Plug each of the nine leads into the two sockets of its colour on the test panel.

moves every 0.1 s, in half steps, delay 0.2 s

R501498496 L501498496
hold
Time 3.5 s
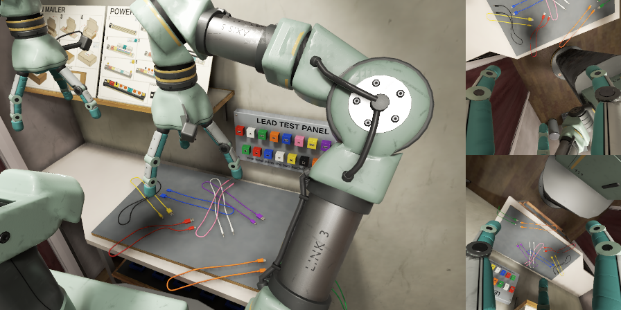C534 R478578356500600500404500527142t500418647i571541647m429541647e535538320 L408566395500600500596500473142t500582647i571459647m429459647e359539357

hold
hold
hold
hold
R500498498
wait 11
Rt500501500i499500500m501500500 Lt500499500i499500500m501500500
Rt500509500i492496500m508496500 Lt500491500i492505500m508505500
Rt500512500i490494500m510494500 L500496498t500488500i490506500m510506500
Rt500511500i491494500m509494500 Lt500489500i490506500m510506500
Rt500507499i491495499m509495499 Lt500492500i491505500m509505500
Rt500506500i491495500m509495500 Lt500494500i490506500m510506500
Rt500505500i491495500m509495500 Lt500495500i490505500m510505500
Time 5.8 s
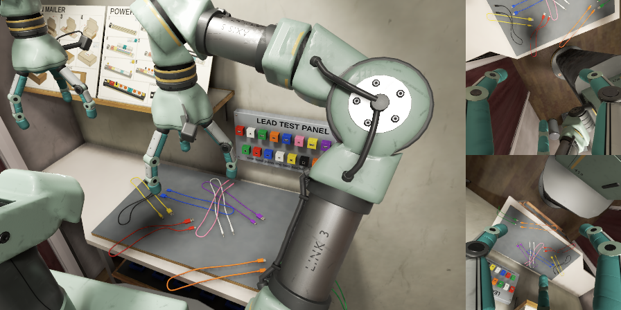C534 R478578356500600500404500527124t500430647i561535647m439535647e535538320 L408566395500600500596500473124t500570647i561465647m439465647e359539357

Rt500506500i490494500m510494500 Lt500495500i490505500m509505500
Rt500507500i490494500m510494500 Lt500493500i490506500m510506500
Rt500508500i490494500m510494500 Lt500492500i490506500m510506500
Rt500508500i490494497m510494497 Lt500492500i490506497m510506498
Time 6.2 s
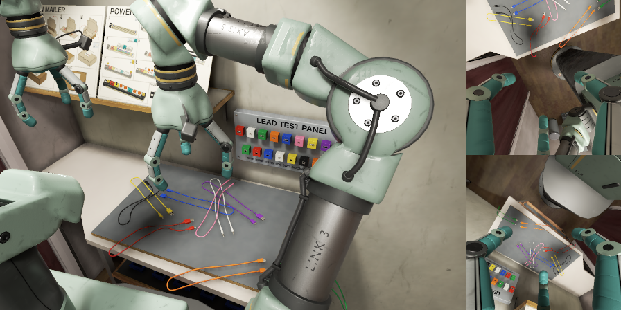C534 R478578356500600500404500527102t500437647i550529647m450529647e535538320 L408566395500600500596500473102t500563647i549471647m451471647e359539357

Rt500508500i490494493m510494493 Lt500492500i490506493m510506493
Rt500508500i490494489m510494489 L501498496t500492500i490506489m510506489
Rt500509499i489494489m511494489 Lt500492500i490506489m510506489
Rt500512494i490494493m510494493 Lt500489493i490506492m510506492
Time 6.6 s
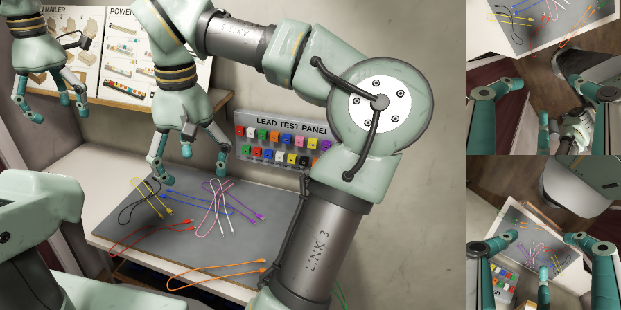C534 R478578356500600500404500527075t500448647i536521644m464521644e535538320 L408566395500600500596500473075t500553647i536479644m464479644e359539357

Rt500512490i491495497m509495497 Lt500488489i491505496m509505496
Rt500512488 Lt500488488m508505499
Rt500511491i495497499m505497499 Lt500488492i496503500m505503500
Rt500508496i496497500m504497500 Lt500491496i496502500m504502500
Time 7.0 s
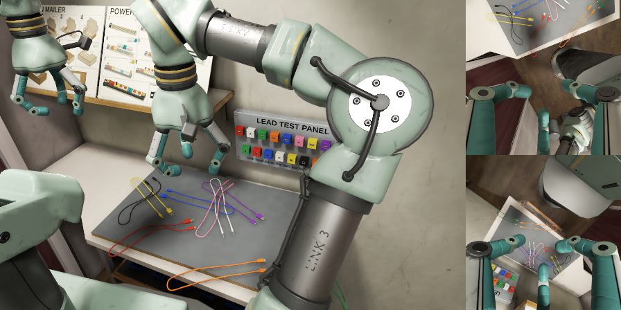C534 R478578356500600500404500527046t500462641i524514633m476514633e535538320 L408566395500600500596500473046t500539641i524486633m476486633e359539357

Rt500506499i497498500m503498500 Lt500493498i497502500
Rt500505500 Lt500495499
Rt500505500 Lt500496500
Rt500503499i498499499m502499499 Lt500497500i499501500m502501499
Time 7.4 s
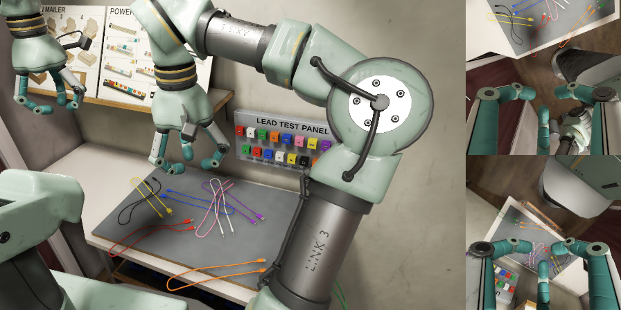C534 R478578356500600500404500527030t500473633i518510633m482510633e535538320 L408566395500600500596500473030t500526633i519489632m482489633e359539357

Rt500505498i494497497m506497497 Lt500493497i492504495m508505495
Rt500502500i499500500m501500500 Lt500498499i497501499m503502498
Rt500503499i496498498m504498498 Lt500494498i492504496m507504496
Rt500500501i503502501m497502501 Lt500501502i504498503m496497503
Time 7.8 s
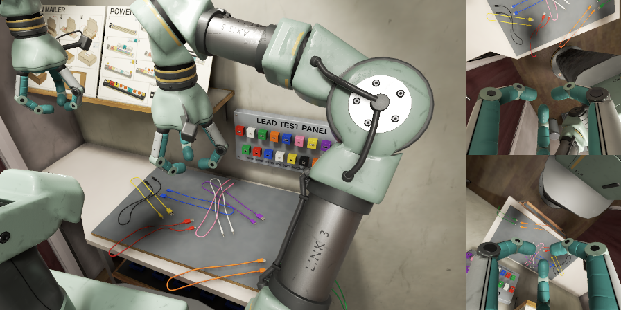C534 R478578356500600500404500527023t500479632i516509632m484509632e535538320 L408566395500600500596500473022t500521632i516491631m485491631e359539357

Lm495497503
hold
hold
hold
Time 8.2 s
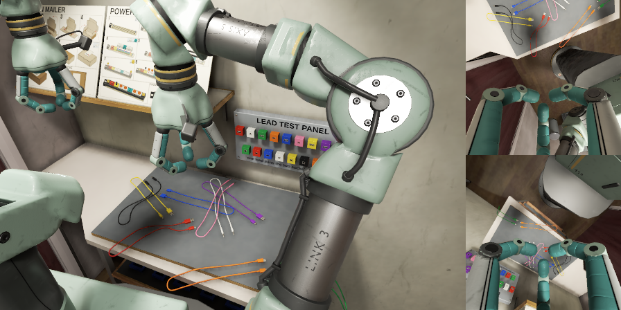C534 R478578356500600500404500527020t500481632i515509632m485509632e535538320 L408566395500600500596500473017t500518632i513492631m487492631e359539357

hold
R501496496
R501496494 L501496494
hold
R501496494
L501496494
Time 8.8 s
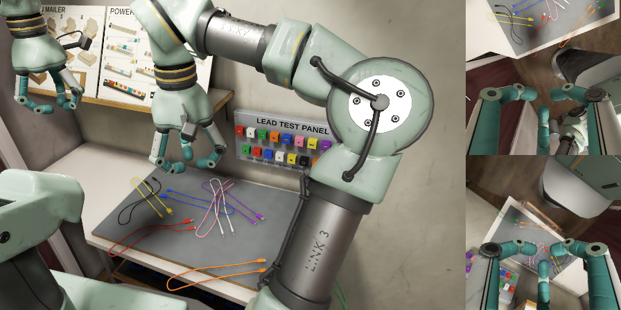C534 R478578356500600500404500527024t500480632i517510632m483510632e535538320 L408566395500600500596500473023t500520633i517490633m483490632e359539357

hold
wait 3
R500502500501496502500
R501506504501490504500
R502512511501480506500
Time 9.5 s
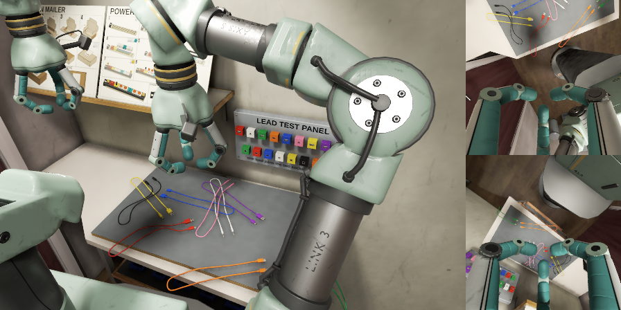C534 R478578356500600500404500527024t500480632i517510632m483510632e535538320 L408566395500600500596500473023t500520633i517490633m483490632e359539356

R500518518502470511500e517518516
R498526524503462515500e523522518
R497532530504454519500e528528521
R494538534507446524500e533538526
